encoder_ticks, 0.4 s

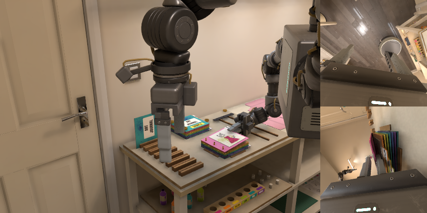R joints 22 69 -116 87 69 37 -27, 307 -390 853, 63 76 -13, -9 -10 -99, 16. L joints -7 134 10 112 -70 39 126, 384 501 1247, 0 0 -100, 0 -100 0, 110. Torso joints 811. Base. Camera 258 1029 1521, 25 -90 -35, -97 -25 -4
2301,2833,733,3042,2828,2463,1736,16,1964,3570,2161,3320,1246,2497,3479,110,811,0,0,2048

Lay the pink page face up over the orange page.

2252,2841,762,3006,2868,2492,1771,16,1965,3570,2161,3321,1246,2497,3480,110,811,0,0,2048
